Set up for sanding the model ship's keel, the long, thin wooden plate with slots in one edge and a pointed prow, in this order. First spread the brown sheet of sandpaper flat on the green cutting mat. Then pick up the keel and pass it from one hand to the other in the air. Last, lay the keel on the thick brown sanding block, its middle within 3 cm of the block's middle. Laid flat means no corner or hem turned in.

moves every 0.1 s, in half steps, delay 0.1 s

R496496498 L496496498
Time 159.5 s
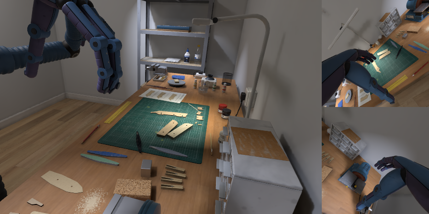C524 R463523325500600500596500473116t515473639i523611642m506611642r489611637e352524262 L424531489500600500404500527116t515527639i523389642m506389642r490388637e353549583

Lm500502500
Li497500500m499521499r500512501
Li494500500m498554482r499551491
Li493500500m500566458r500572464
Lm502548444r502559437
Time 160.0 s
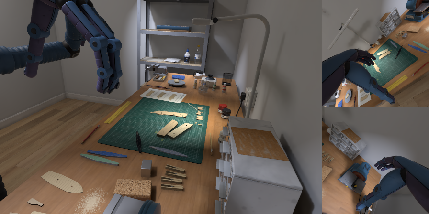C524 R463523325500600500596500473116t515473639i523611642m506611642r489611637e352524262 L424531489500600500404500527109t515527639i520389642m504417638r489410638e353549583

Lr502526446
Lr502505474
Lm500501495r501500492
hold
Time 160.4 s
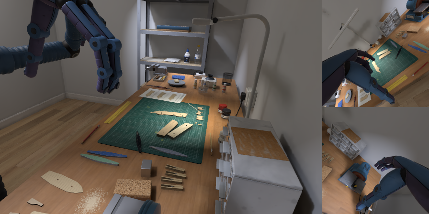C524 R463522325500600500596500473116t515473639i523611642m506611642r489611637e352524262 L424531489500600500404500527085t515527639i515389642m506465583r491469573e353549583

L500496498
L509498493500500498500
L521500485498498496500
L536504474496496496500
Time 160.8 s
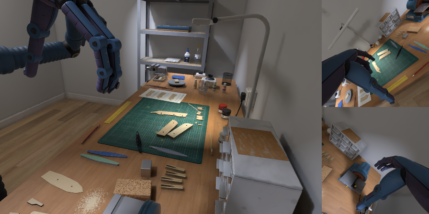C524 R463522325500600500596500473116t515473639i523611642m506611642r489611637e352524262 L425531489500600500404500527085t515527639i515389642m506466581r492468570e353549583

L550508465494494494500e535504480
L565510454495494492500e544502475
L576512445493492487500e552506467
L585518434493492485500e561510460
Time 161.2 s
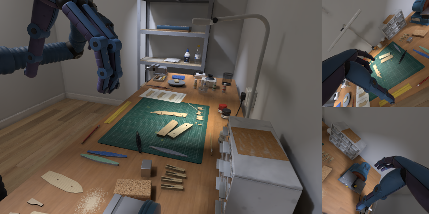C524 R463523325500600500596500473116t515473639i523611642m506611642r489611637e352524262 L436534481504600496403505523085t515527639i515389642m506466581r492468570e361550579

L593522422493494485500e569510451
L598522412491494483500e572508445
L601526403491494479500e572510441
L599528394494494478500e573506435
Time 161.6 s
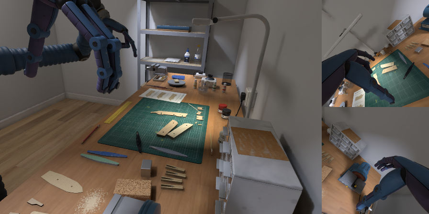C524 R463523325500600500596500473116t515473639i523611642m506611642r489611637e352524262 L457539465514599491403515517085t515527639i515389642m506466581r492468570e375551568

R496496500 L594530386494496478500e573508429
L586530382494498476500e571506423
L580532377496500476500e567506422
L571532374498504474500e564508420
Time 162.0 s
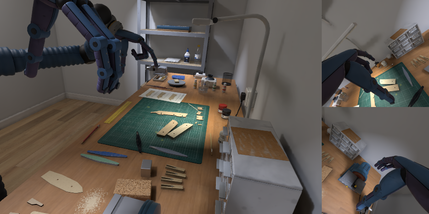C524 R463523325500600500596500473116t515473639i523611642m506611642r489611637e352524262 L479546441529595487406531514085t515527639i515389642m506466581r492468570e391552553

L561532374498506474500e560508418
L548530377498506476500e554506419
L538526382500508476500e547504423
L530522390499510478500e541504427
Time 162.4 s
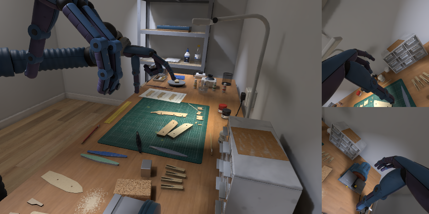C524 R463523325500600500596500473116t515473639i523611642m506611642r489611637e353524262 L494553414544589485413546516085t515527639i515389642m506466581r492468570e404552536

L521522399499510480500e535506434
L514518413499508482500e530504438
L509516428501508486500e523506449
L504512442501508490500e519506457
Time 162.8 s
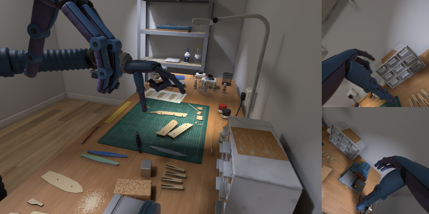C524 R463523325500600500596500473116t515473639i523611642m506611642r489611637e352524263 L500558392555582482421558522085t515527639i515389642m506466581r492468570e411551522

L501506460501506492500e512504473
L497502478e507506482
Le505506488
hold
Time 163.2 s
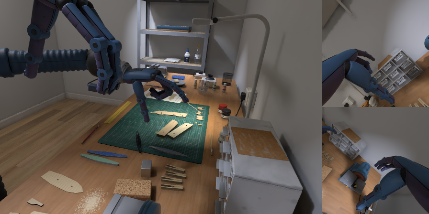C524 R463523325500600500596500473116t515473639i523611642m506611642r489611637e352524262 L501561383558579480425562526085t515527639i515389642m506466581r492468570e413552516

hold
hold
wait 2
L496494500
L496492500
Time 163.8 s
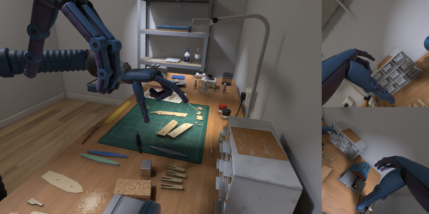C524 R463523325500600500596500473116t515473639i523611642m506611642r489611637e352524262 L501561383558579480426562526085t515527639i515389642m506466581r492468570e413552516

hold
hold
L518504493t500499500i500501500
L543512487t500496502i500505501m500500499
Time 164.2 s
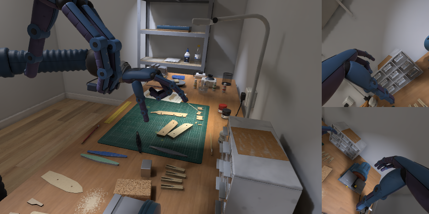C524 R463523325500600500596500473116t515473639i523611642m506611642r489611637e352524263 L501560383558579480426562526085t515527639i515389642m506466581r492468570e413551516

L563522480t500484505i500518502m500500497r500500498e515514461
L574526479498500498500t500495502i500502500m501500500r500500501e517514451
L580526475t500497501i500500499m500500501r500500501e518518445
L584526476t500502499i500499499e518518439
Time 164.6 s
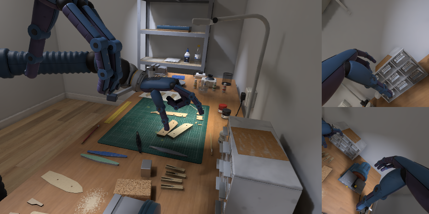C524 R463523325500600500596500473116t515473639i523611642m506611642r489611637e353524263 L516566378558579480426562525071t515518642i515398643m507466580r492469570e416553509

L586524476i500504499e519518431
L586522476t500499499e517518429
L580518475e515512427
L572516479e515510427
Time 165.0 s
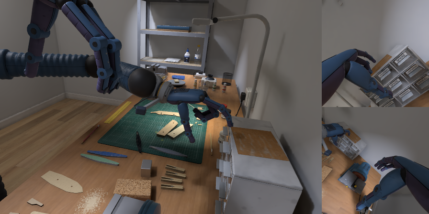C524 R463523325500600500596500473116t515473639i523611642m506611642r489611637e352524262 L535572373558579480426562525069t515517641i515400642m506466580r492468571e420556496

L555506486
L537504490
L518498495
hold
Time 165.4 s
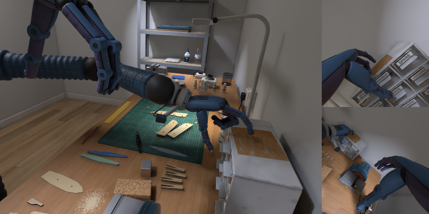C524 R463523325500600500596500473116t515473639i523611642m506611642r489611637e352524262 L546575370559578480426562525069t515517641i515400642m506466580r492468571e422556485

hold
hold
L498498500
L498502500
L498506502
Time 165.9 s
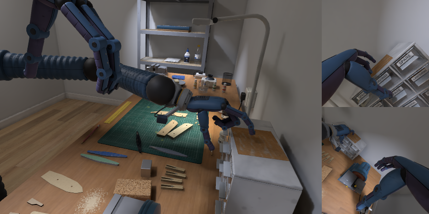C524 R463523325500600500596500473116t515473639i523611642m506611642r489611637e352524262 L546575369559578480426562525069t515517641i515400642m506466580r492468571e422557484

L498506502
L498506500
L498506500
L498508502
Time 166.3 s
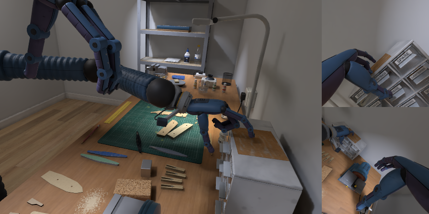C524 R463523325500600500596500473116t515473639i523611642m506611642r489611637e352524262 L546577370559578480426562525069t515517641i515400642m506466580r492468571e422558484

L498506502
L498506500
L498506500
L496508502
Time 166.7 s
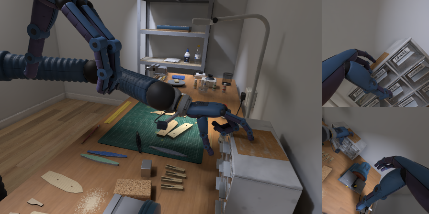C524 R463523325500600500596500473116t515473639i523611642m506611642r489611637e352524262 L547579370559578480426562525069t515517641i515400642m506466580r492468571e422560485

L496508502
L498508500e501504488
L498496500e501506488
Li500503501
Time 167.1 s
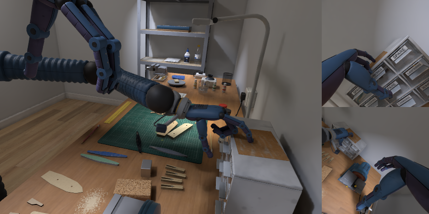C524 R463523325500600500596500473116t515473639i523611642m506611642r489611637e352524262 L546581370559578479426563525071t515517641i515397641m506466580r492468571e421561485

Li500502501
hold
Li500503501
hold
Li500503500
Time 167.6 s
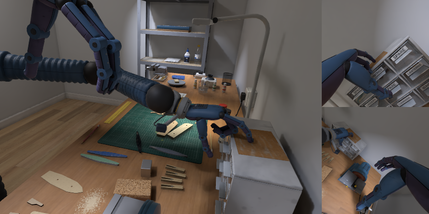C524 R463523325500600500596500473116t515473639i523611642m506611642r489611637e352524262 L546581370559578479426563525070t515517641i515399642m506466580r492468571e421561485

L492498503i500504500
L482498505
L473500508500500494500i500504501
L471504508497500490500
L471508510495500488500i500504501
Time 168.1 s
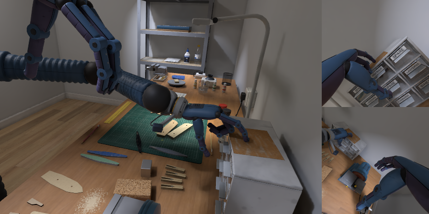C524 R463523325500600500596500473116t515473639i523611642m506611642r489611637e352524262 L543581370561577480427564525069t515517641i515400642m506466580r492468571e421563488

L469508508495500486500t500499500i500503500e493536520
L478502506497500488500t500497501i500503501
L490496501497500490500t500493502i500507501m500500498r500500498
L496492498497500492500t500489502i501510501m500500496r500500496
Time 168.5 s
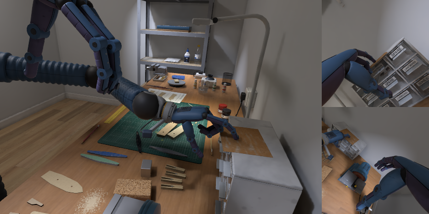C524 R463523325500600500596500473116t515473639i523611642m506611642r489611637e352524262 L538582372568570477434572523068t515516641i515400642m506466580r492468571e419569494

L498490498497500492500t500490501i501509500m500500496
L498490500499500492500t500503498i500499499m500500502r500500502
L498492500499500492500t499506501i499498499
L498494500497500492500t500502499i500502499
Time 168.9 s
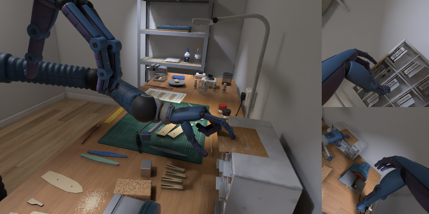C524 R463523325500600500596500473116t515473639i523611642m506611642r489611637e352524262 L538581372572565476438576521055t515506643i516408643m506466577r492469568e419572494

L498494500497500490500t500496499i500505500
L498494500497500490500t500493498i500505500
L498492500497500492500i500505500
L498494500497500492500t500496500i500505500
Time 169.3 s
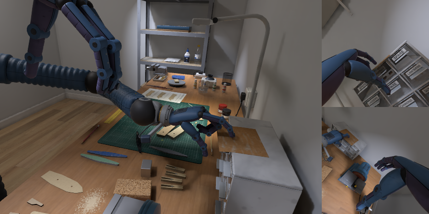C524 R463523325500600500596500473116t515473639i523611642m506611642r489611637e352524262 L539580372576560474444580519055t515508642i515410642m506466580r492468571e418576494

L498494500497500492500t500496501i500505500
L500494500497500492500t500495501i500505500
L500492500499500490500t500495501i500504500
L498494500499500490500t500495501i500505500
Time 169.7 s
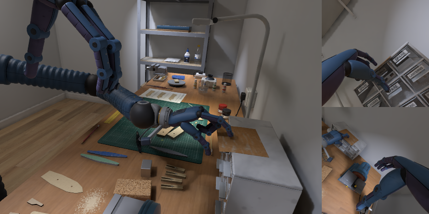C524 R463523325500600500596500473116t515473639i523611642m506611642r489611637e352524262 L539579371579555473448584517047t515503642i515417642m506466580r492468571e417579494

L498494500497500492500t500495501i500504500e499514490
L500492500497500492500t500495501i500505500
L500492500497500492500
L500494498497500492500t500496500i500505500
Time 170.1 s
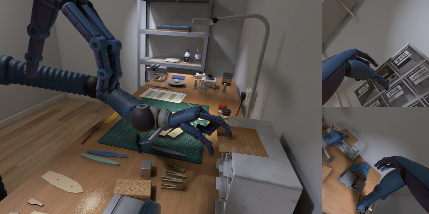C524 R463523325500600500596500473116t515473639i523611642m506611642r489611637e352524262 L540578371583549472454587516038t515497643i515422642m506465580r492468571e417582493

L500494500497500490500t500496500
L500494500499500490500t500496500i500505500
L502494500499500492500t499495500
L502492500497500492500t499495500i500505500
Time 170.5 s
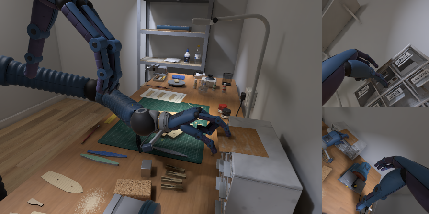C524 R463523325500600500596500473116t515473639i523611642m506611642r489611637e352524262 L540577371586543471460590514032t516493644i515428642m506465580r492468571e416586492

L500494500497500492500t499495500
L500494498497500492500t499495500i500505500
L500492498497500490500t499495500
L500492500497500490500t499495500i500505500
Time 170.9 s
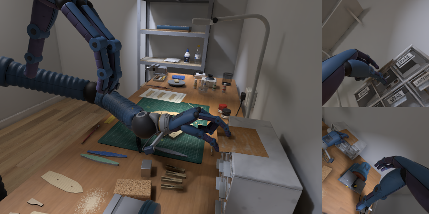C524 R463523325500600500596500473116t515473639i523611642m506611642r489611637e352524262 L541576371588537470465593512024t516487644i515433642m506464580r492468571e416589491

L500494500497500492500t499495500
L500494500497500492500t499495500i500505500
L500494500499500492500t499495500
L502492500498500494500i500505500
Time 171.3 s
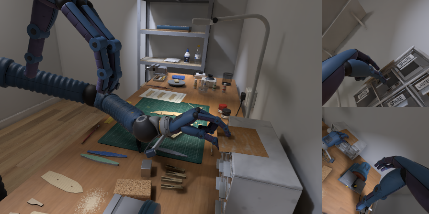C524 R463523325500600500596500473116t515473639i523611642m506611642r489611637e352524262 L541575370590531469471595510017t516484644i515438642m506464580r492468571e415592489

L502490500498500496500t499495500
L502490500498500496500t499491500i500505500
L500492498t498494500i499501500
L500490498i500505498m500501499r500500499
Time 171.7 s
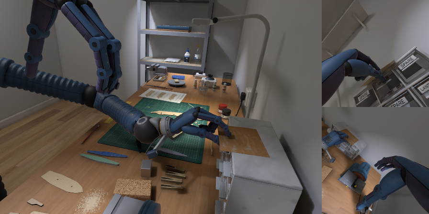C524 R463523325500600500596500473116t515473639i523611642m506611642r489611637e352524262 L542574370591527469474596509011t516480645i515443642m506464580r492468571e415593488

L500488500t499499500i500502500m500501501r500501500
L498488500t499496499i500504500r500501500
L498490500t499496500i500503501r500500501
Lt499495500i500505500
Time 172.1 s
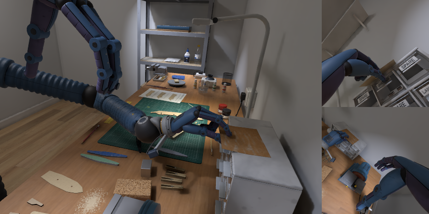C524 R463523325500600500596500473116t515473639i523611642m506611642r489611637e352524262 L543573370591527469475596509007t516477644i515446642m506464580r492469570e415592488

Lt499495500i500505500
L498494502i500506500
Li500505500
Lt499496499i500506499
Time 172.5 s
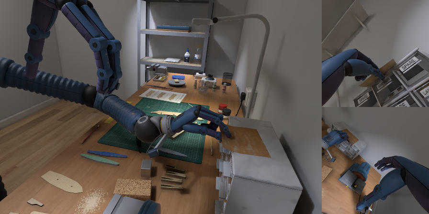C524 R463523325500600500596500473116t515473639i523611642m506611642r489611637e352524262 L543573370591527469475596509000t516472645i515453643m506464580r492469571e415592488

L498496500
Lt499496500i500504500e505496492
Lt499495500
hold
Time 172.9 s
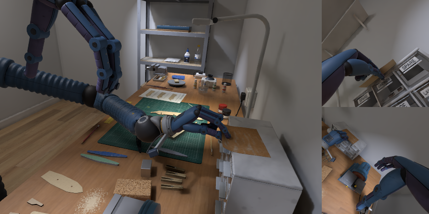C524 R463523325500600500596500473116t515473639i523611642m506611642r489611637e352524262 L543573370591527469475596509000t516471644i515456643m506464580r492469571e415592488

hold
hold
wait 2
Lt499499500i501504498
Lt499495500i501508496m500501499r500500498
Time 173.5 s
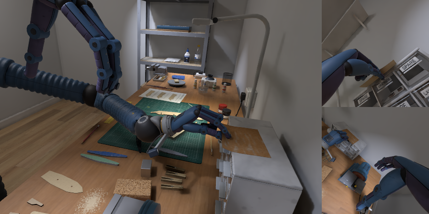C524 R463523325500600500596500473116t515473639i523611642m506611642r489611637e352524262 L543573370591527469475596509000t516471644i515456644m506464581r492469571e416591488

Lt499490499i502512494m500500496r500500496
Lt500488499i503513493
Lm501500496r500500496
Li502513494m501500496r500499496
Lm500500496
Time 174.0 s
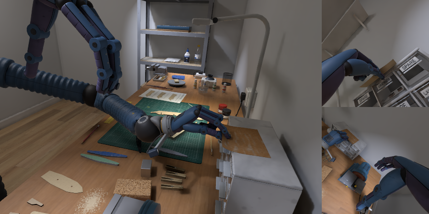C524 R463523325500600500596500473116t515473639i523611642m506611642r489611637e352524262 L543573370591527469475596509000t517471644i517456643m506464578r492469567e416591488

Lm500500496r500499497
Lr500499497
L494494502m500500496r500499497
L478490506r500499497
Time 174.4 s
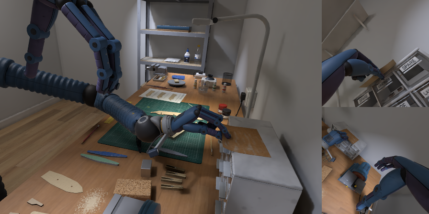C524 R463523325500600500596500473116t515473639i523611642m506611642r489611637e352524262 L543573370591527469475596509000t516471644i515457643m506463576r491467562e416591488

L455486513r500499497
L430480521m501500496r499499498e487508547
L412474526r499498499e486502559
L403474536e481500569
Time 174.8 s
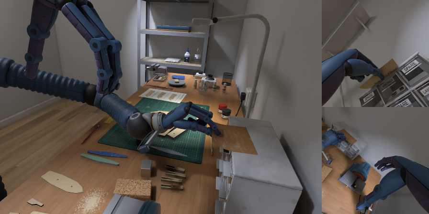C524 R463523325500600500596500473116t515473639i523611642m506611642r489611637e352524262 L534571373591527469474596509000t516471644i515457643m506463575r491466558e414592496

L403480544t499488500m500500496e475504574
L408484556e471504578
L415488568e466502584
L426494579504502506500e462490592
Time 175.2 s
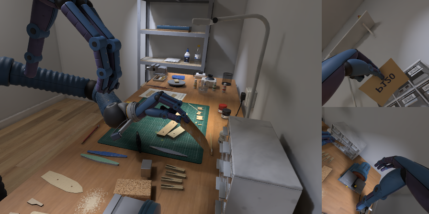C524 R463523325500600500596500473116t515473639i523611642m506611642r489611637e352524262 L514567382591527469475596509000t516471644i515457643m506463574r490464558e409592513

L438500588505504512500e457478597
L447504597505504514500m501500496e451472599
L455512599505502514500e447472597
L461512600505502512500e442472594
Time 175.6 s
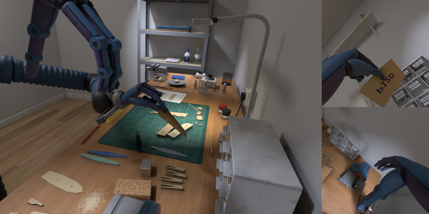C524 R463523325500600500596500473116t515473639i523611642m506611642r489611637e352524262 L500568401588534468468594512000t516471645i515457643m506463573r490464558e399587535

L465514600505504512500m500500496e438472590
L465512600505504510500e434468586
L463514600505502510500e428468585
L463512600503502512500e424464581
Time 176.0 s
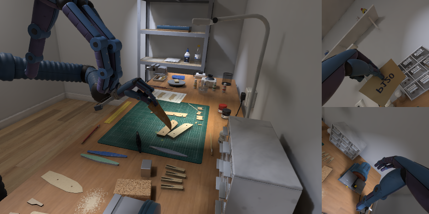C524 R463523325500600500596500473116t515473639i523611642m506611642r489611637e353524263 L492572423584543468460590516000t516471645i515457643m506463573r490464558e385580556

L463512600503502512500e423460575
L463512600505504510500m500500496
L463514600505504510500
L463514600505502512500
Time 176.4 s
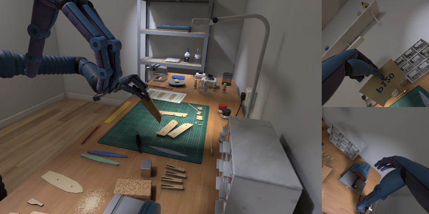C524 R463523325500600500596500473116t515473639i523611642m506611642r489611637e352524262 L484576445580551468453586520000t516471645i515457643m506463572r490464558e367571573

L465514600505502512500m501500496
L463514598505504512500
L463518598505504514500
L466526588503502510500
